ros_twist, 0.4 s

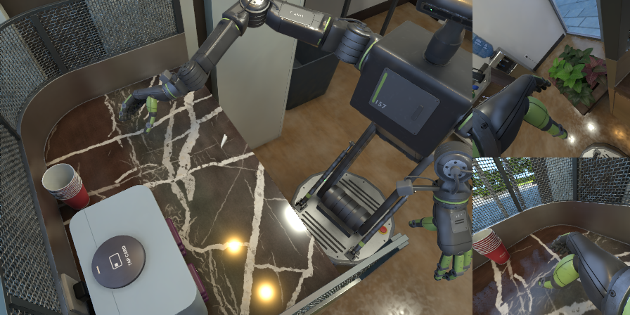R 665 -489 1047, 73 20 -66, 32 -95 6, 72, tips 15 4 125, 21 90 126, 4 91 125, -12 91 122, -28 95 106. L 379 275 1084, -1 -1 -100, -47 -88 2, 96, tips 15 13 123, 21 -106 124, 4 -106 125, -12 -107 121, -28 -104 102. Base. Camera 851 184 1822, -36 -42 -84, -75 66 -1

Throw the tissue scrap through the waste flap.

right_twist: {linear: {x: -0.133, y: 0.110, z: -0.021}, angular: {x: -0.33, y: 0.51, z: 0.40}}
right_gripper: {position: 0.056}
right_thumb: {thumb_x: 0.001, thumb_y: 0.023, thumb_z: -0.001}
right_index: {index_x: 0.000, index_y: -0.017, index_z: 0.001}
right_middle: {middle_x: 0.000, middle_y: -0.011, middle_z: -0.002}
right_ring: {ring_x: 0.000, ring_y: -0.018, ring_z: 0.000}
right_little: {little_x: -0.001, little_y: -0.031, little_z: 0.004}
left_twist: {linear: {x: 0.001, y: 0.000, z: 0.000}, angular: {x: 0.00, y: 0.00, z: 0.00}}
left_gripper: {position: 0.096}
left_thumb: {thumb_x: 0.000, thumb_y: 0.000, thumb_z: 0.000}
left_index: {index_x: 0.000, index_y: 0.000, index_z: 0.000}
left_middle: {middle_x: 0.000, middle_y: 0.000, middle_z: 0.000}
left_ring: {ring_x: 0.000, ring_y: 0.000, ring_z: 0.000}
left_little: {little_x: 0.000, little_y: 0.000, little_z: 0.000}
cmd_vel: {linear: {x: 0.000, y: 0.000}, angular: {z: 0.000}}
